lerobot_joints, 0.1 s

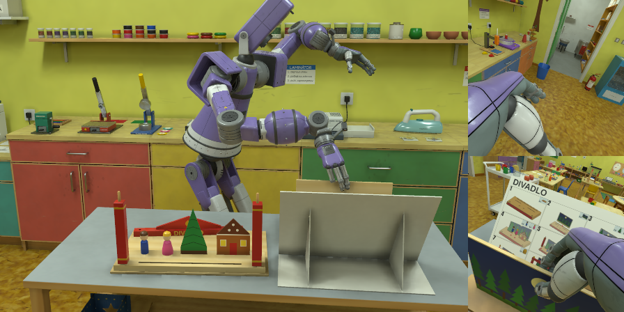R joints 76 45 -55 85 -156 81 -82, 635 -327 205, 30 12 -95, 50 -86 5, 13, tips 15 32 125, 24 60 125, 6 61 126, -10 41 65. L joints 15 121 28 135 67 -64 146, 477 245 513, 64 -40 -65, -53 -85 0, 96, tips 15 12 123, 21 -106 124, 4 -106 125, -13 -107 122. Torso joints 475. Base. Camera 1143 -1736 704, -53 81 -27, 84 55 0
{"right_j1.pos": 75.5, "right_j2.pos": 44.7, "right_j3.pos": -54.9, "right_j4.pos": 85.4, "right_j5.pos": -155.7, "right_j6.pos": 81.1, "right_j7.pos": -81.8, "right_grip.pos": 14, "right_thumb_x.pos": 15.4, "right_thumb_y.pos": 32.4, "right_thumb_z.pos": 124.6, "right_index_x.pos": 23.7, "right_index_y.pos": 60.3, "right_index_z.pos": 125.1, "right_middle_x.pos": 6.4, "right_middle_y.pos": 60.8, "right_middle_z.pos": 125.6, "right_ring_x.pos": -10.3, "right_ring_y.pos": 40.6, "right_ring_z.pos": 64.9, "left_j1.pos": 14.6, "left_j2.pos": 121.4, "left_j3.pos": 28.3, "left_j4.pos": 135.1, "left_j5.pos": 67.2, "left_j6.pos": -64.2, "left_j7.pos": 146.3, "left_grip.pos": 100, "left_thumb_x.pos": 15.0, "left_thumb_y.pos": 12.0, "left_thumb_z.pos": 123.1, "left_index_x.pos": 21.1, "left_index_y.pos": -105.6, "left_index_z.pos": 124.2, "left_middle_x.pos": 4.0, "left_middle_y.pos": -106.2, "left_middle_z.pos": 125.3, "left_ring_x.pos": -12.6, "left_ring_y.pos": -106.9, "left_ring_z.pos": 121.5, "t1.pos": 474.7, "forward.pos": 0.0, "left.pos": 0.0, "turn_left.pos": 0.0}

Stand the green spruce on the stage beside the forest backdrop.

{"right_j1.pos": 76.6, "right_j2.pos": 45.4, "right_j3.pos": -54.4, "right_j4.pos": 86.7, "right_j5.pos": -154.7, "right_j6.pos": 82.7, "right_j7.pos": -82.4, "right_grip.pos": 14, "right_thumb_x.pos": 15.4, "right_thumb_y.pos": 32.3, "right_thumb_z.pos": 124.6, "right_index_x.pos": 24.0, "right_index_y.pos": 61.1, "right_index_z.pos": 125.1, "right_middle_x.pos": 6.4, "right_middle_y.pos": 60.7, "right_middle_z.pos": 125.6, "right_ring_x.pos": -10.3, "right_ring_y.pos": 40.6, "right_ring_z.pos": 65.5, "left_j1.pos": 14.7, "left_j2.pos": 121.4, "left_j3.pos": 28.3, "left_j4.pos": 135.2, "left_j5.pos": 67.3, "left_j6.pos": -64.2, "left_j7.pos": 146.3, "left_grip.pos": 100, "left_thumb_x.pos": 15.0, "left_thumb_y.pos": 12.0, "left_thumb_z.pos": 123.1, "left_index_x.pos": 21.1, "left_index_y.pos": -105.6, "left_index_z.pos": 124.2, "left_middle_x.pos": 4.0, "left_middle_y.pos": -106.2, "left_middle_z.pos": 125.3, "left_ring_x.pos": -12.6, "left_ring_y.pos": -106.9, "left_ring_z.pos": 121.5, "t1.pos": 474.7, "forward.pos": 0.0, "left.pos": -0.1, "turn_left.pos": 0.0}
